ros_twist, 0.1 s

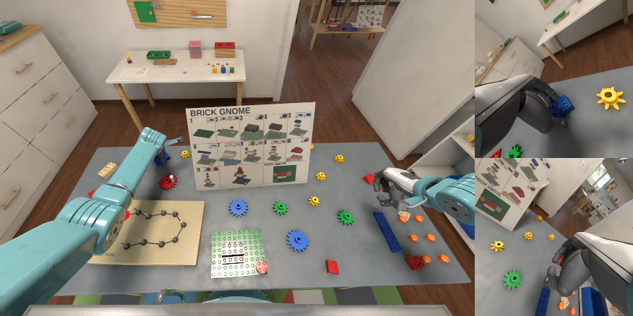R 389 -401 144, 0 0 -100, 99 -14 0, 2, tips 17 34 107, 18 60 108, 7 43 74. L 627 317 18, 0 0 -100, -76 -65 0, 40, tips 15 -19 124, 24 -75 125, 6 -74 125. Base. Head 0 52. Camera 138 0 633, 62 0 -78, 0 -100 0

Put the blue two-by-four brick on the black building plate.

right_twist: {linear: {x: 0.000, y: 0.000, z: 0.000}, angular: {x: 0.00, y: 0.00, z: 0.00}}
right_gripper: {position: 0.003}
right_thumb: {thumb_x: 0.000, thumb_y: 0.000, thumb_z: 0.000}
right_index: {index_x: 0.000, index_y: 0.000, index_z: 0.000}
right_middle: {middle_x: 0.000, middle_y: 0.000, middle_z: 0.000}
left_twist: {linear: {x: 0.000, y: 0.000, z: 0.000}, angular: {x: 0.00, y: 0.00, z: 0.00}}
left_gripper: {position: 0.036}
left_thumb: {thumb_x: -0.001, thumb_y: -0.032, thumb_z: 0.000}
left_index: {index_x: 0.000, index_y: 0.024, index_z: 0.000}
left_middle: {middle_x: 0.000, middle_y: 0.030, middle_z: 0.000}
cmd_vel: {linear: {x: 0.000, y: 0.000}, angular: {z: 0.00}}
head: {pan: 0.00, tilt: 0.00}
